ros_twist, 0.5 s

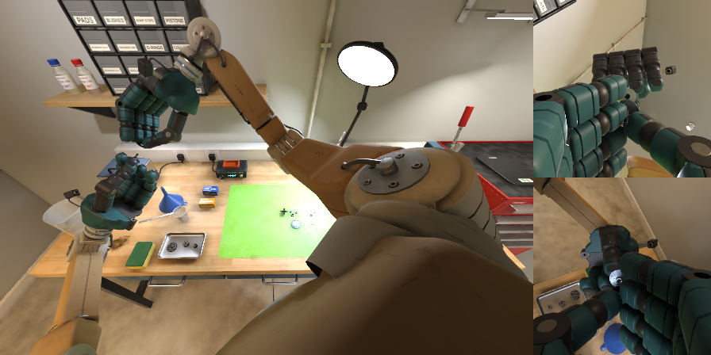R 569 -133 486, 15 73 -66, 86 23 45, 0, tips 0 -14 181, 43 8 184, 14 8 184, -14 8 184, -43 8 184. L 575 -64 410, -5 -74 67, -58 56 58, 0, tips 0 15 179, 43 -6 183, 14 -6 183, -14 -6 183, -43 -6 183. Camera 79 -61 731, 49 -51 -70, -72 -70 0

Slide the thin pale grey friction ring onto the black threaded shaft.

right_twist: {linear: {x: -0.003, y: 0.010, z: -0.011}, angular: {x: 0.00, y: 0.00, z: 0.00}}
right_gripper: {position: 0.000}
right_thumb: {thumb_x: 0.000, thumb_y: 0.000, thumb_z: 0.000}
right_index: {index_x: 0.000, index_y: 0.000, index_z: 0.000}
right_middle: {middle_x: 0.000, middle_y: 0.000, middle_z: 0.000}
right_ring: {ring_x: 0.000, ring_y: 0.000, ring_z: 0.000}
right_little: {little_x: 0.000, little_y: 0.000, little_z: 0.000}
left_twist: {linear: {x: 0.000, y: 0.000, z: 0.000}, angular: {x: 0.00, y: 0.00, z: 0.00}}
left_gripper: {position: 0.000}
left_thumb: {thumb_x: 0.000, thumb_y: 0.000, thumb_z: 0.000}
left_index: {index_x: 0.000, index_y: 0.000, index_z: 0.000}
left_middle: {middle_x: 0.000, middle_y: 0.000, middle_z: 0.000}
left_ring: {ring_x: 0.000, ring_y: 0.000, ring_z: 0.000}
left_little: {little_x: 0.000, little_y: 0.000, little_z: 0.000}
